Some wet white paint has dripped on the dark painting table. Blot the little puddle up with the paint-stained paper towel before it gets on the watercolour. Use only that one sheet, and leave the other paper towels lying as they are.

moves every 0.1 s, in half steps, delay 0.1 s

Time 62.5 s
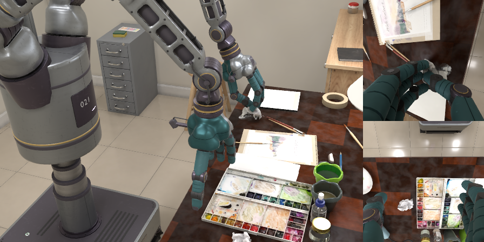C532 R514714514500600500537500593202t500381732i537617734m500617735r463617734e437546527 L572734664540591486415542531000t500514731i537502731m500487736r463503731e494552683

L518482501
L521484498
L523484499
L524486496
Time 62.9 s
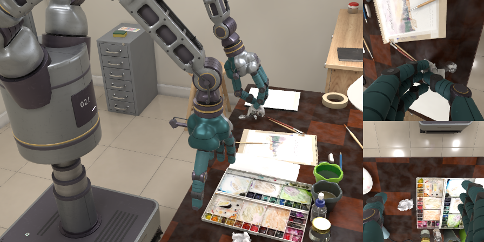C532 R514714514500600500537500593202t500381732i537617734m500617735r463617734e437546527 L576731664540591486415542531000t500514731i537502731m500487736r463503731e493552686

L523486497
L519488499
L513492499
L506494500
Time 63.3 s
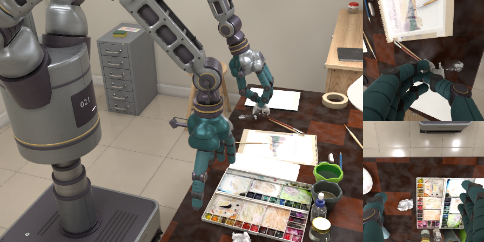C532 R514714514500600500537500593202t500381732i537617734m500617735r463617734e437546527 L581730664540591486415542531000t500514731i537502731m500487736r463503731e494552689

hold
L497496499499500498500
hold
hold
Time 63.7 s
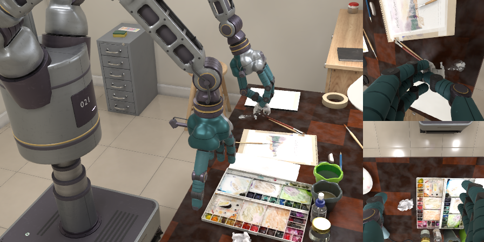C532 R514714514500600500537500593202t500381732i537617734m500617735r463617734e437546527 L581730664540590485415543531000t500514731i537502731m500487736r463503731e494553689

hold
hold
hold
hold
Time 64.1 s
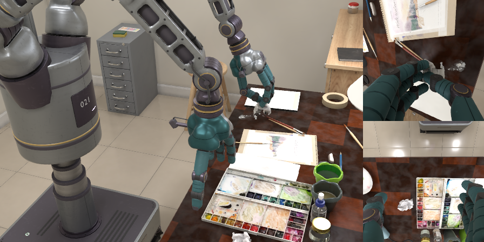C532 R514714514500600500537500593202t500381732i537617734m500617735r463617734e437546527 L581730664540590485415543531000t500514731i537502731m500487736r463503731e494553689

hold
hold
L496498502
L495504504
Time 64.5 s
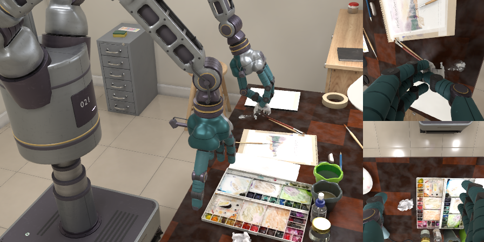C532 R514714514500600500537500593202t500381732i537617734m500617735r463617734e437546527 L581730663540590485415543531000t500514731i537502731m500487736r463503731e494553689

L496512510
L496520517
L494524522
L492528523
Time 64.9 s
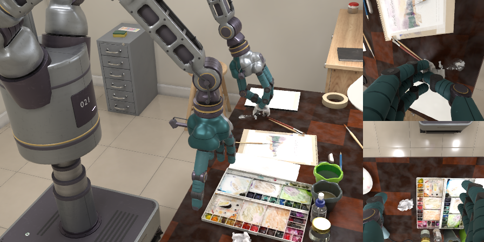C532 R514714514500600500537500593202t500381732i537617734m500617735r463617734e437546527 L580734667540591486415542531000t500514731i537502731m500487736r463503731e495556691

L494526516
L493524509
L493522505
L495522504
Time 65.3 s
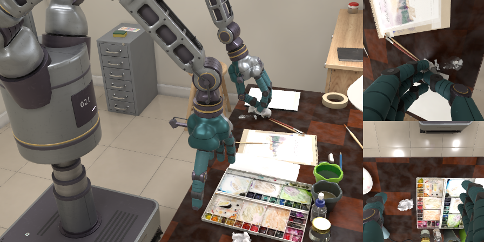C532 R514714514500600500537500593202t500381732i537617734m500617735r463617734e437546527 L579740669540590485415543531000t500514731i537502731m500487736r463503731e497560692

L494522502
L494522502
L494516500
L496508500
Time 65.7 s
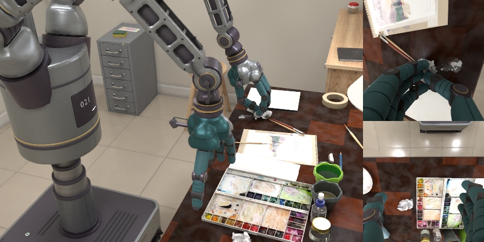C532 R514714514500600500537500593202t500381732i537617734m500617735r463617734e437546527 L579745670540590485415543531000t500514731i537502731m500487736r463503731e498564691

L497502499
hold
hold
hold
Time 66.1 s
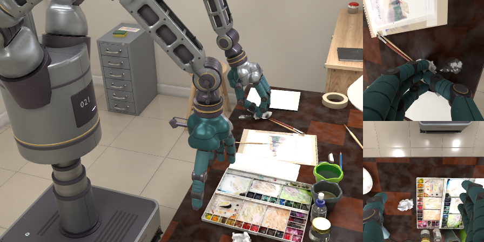C532 R514714514500600500537500593202t500381732i537617734m500617735r463617734e437546527 L579746670540590485415543531000t500514731i537502731m500487736r463503731e499565691

hold
hold
hold
hold
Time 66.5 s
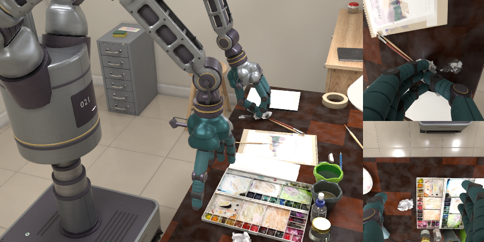C532 R514714514500600500537500593202t500381732i537617734m500617735r463617734e437546527 L579746670540590485415543531000t500514731i537502731m500487736r463503731e499565691

L495496498
L491498495
L487500490
L484500487
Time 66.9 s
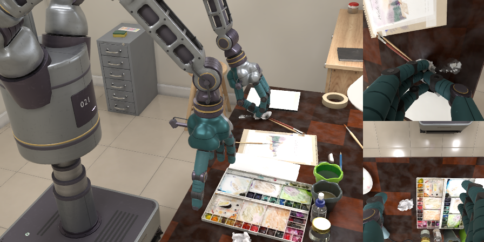C532 R514714514500600500537500593202t500381732i537617734m500617735r463617734e437546527 L578746669540590485415543531000t500514731i537502731m500487736r463503731e499565690

L485498485i500501500
L486500482
L490500480
L492500480
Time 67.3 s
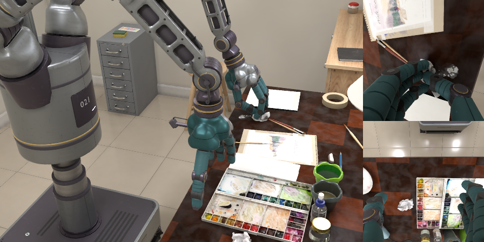C532 R514714514500600500537500593202t500381732i537617734m500617735r463617734e437546527 L576747666540590485415543531000t500513731i537503731m500487737r463503731e499564686

L491500478m500517494
L491500478
L492500480
L490500480
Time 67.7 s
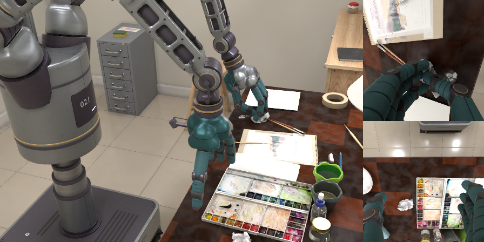C532 R514714514500600500537500593202t500381732i537617734m500617735r463617734e437546527 L575747663540590485415543531000t500513731i537503731m500486737r463503731e499564682

L489500489
L486500504
L486502512
L486504519
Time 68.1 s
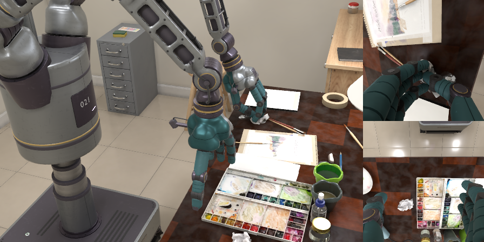C532 R514714514500600500537500593202t500381732i537617734m500617735r463617734e437546527 L573747661540590485415543531000t500512731i537503731m500486737r463503731e499563679

L488504518
L487504521
L485506521
L485506521
